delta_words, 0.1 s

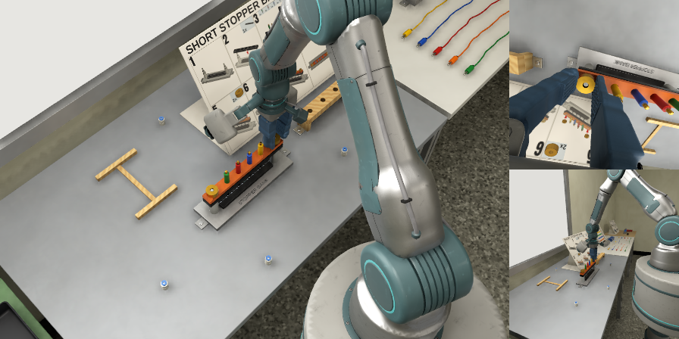R 34 1087 827, 0 100 0, -72 0 -69, 25. Camera 1187, 0 82 57, 100 0 0

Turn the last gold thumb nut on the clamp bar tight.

R left 4 away 5 cw 29 close 10
